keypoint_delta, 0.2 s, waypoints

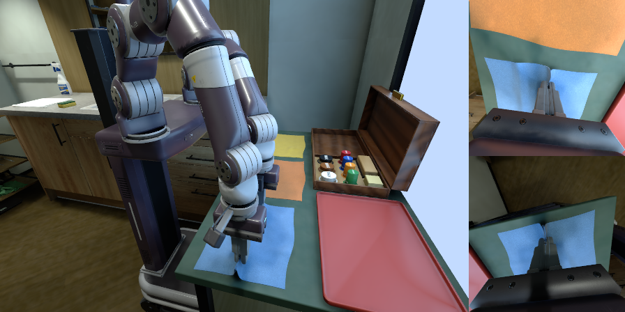R 0 404 330, 0 100 -1, -95 0 31, 3. L 52 404 491, -1 100 0, 95 1 -31, 2. Base. Camera 431, -2 45 89, 100 4 0

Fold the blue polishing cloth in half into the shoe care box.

R499487501505501497497501500 L499487500497500501506500498 B500500500
